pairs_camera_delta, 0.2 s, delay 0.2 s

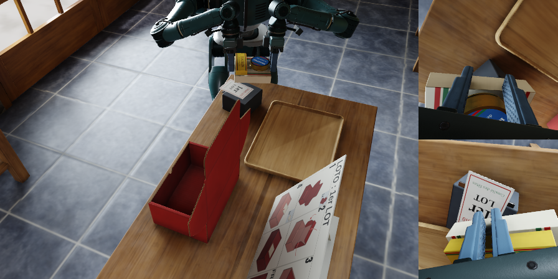R 85 -275 1353, 6 85 52, 12 -52 85, 9. L 242 -279 1349, -2 85 53, -4 52 -85, 38. Base. Camera 925, -4 -70 -71

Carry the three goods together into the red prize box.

R: position x=+10 y=-3 z=-1 rotation rx=-0.4 ry=+1.2 rz=-2.1 grip=+1 | L: position x=-10 y=-2 z=+0 rotation rx=-0.1 ry=-0.7 rz=+2.3 | base forward=+3 left=-13 turn_left=+0.3
